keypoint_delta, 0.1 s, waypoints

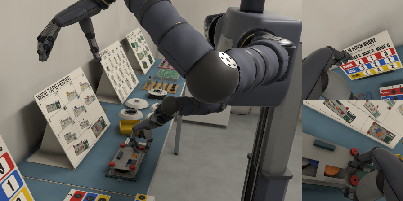R 8 649 1215, 0 100 -2, -86 1 50, 26, tips 15 26 124, 27 66 125, 6 69 125, -10 41 63, -22 40 56. L -169 198 794, 0 100 0, 99 0 11, 96, tips 15 12 123, 21 -106 124, 4 -106 125, -13 -107 122, -28 -104 102. Base. Camera 699, 3 35 94, 100 -7 0

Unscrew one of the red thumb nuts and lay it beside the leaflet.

R502501507488500497516499516t499501500i496500499m501498500r500501500l501499501 L501498507500500500500500500 B500500498
